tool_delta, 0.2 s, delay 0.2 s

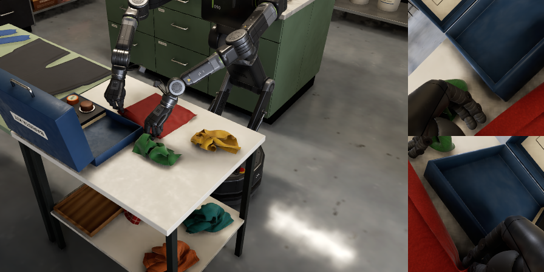R -330 1011 1482, 4 99 13, -27 14 -95, 0, tips 14 48 123, 24 51 126, 5 37 120, -10 44 55, -22 42 51. L -169 1028 1328, 0 100 0, 72 0 69, 22, tips 15 -28 124, 24 -64 125, 6 -64 125, -10 -40 66, -21 -39 60. Base. Camera 1044, 2 61 79, 100 -3 0

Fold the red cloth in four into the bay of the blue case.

R500500500t503515493i496487495m500502501r500500500l501500500 L499491500500500500489t500496500i500508500m500507500r500500500l500500500 B500500500
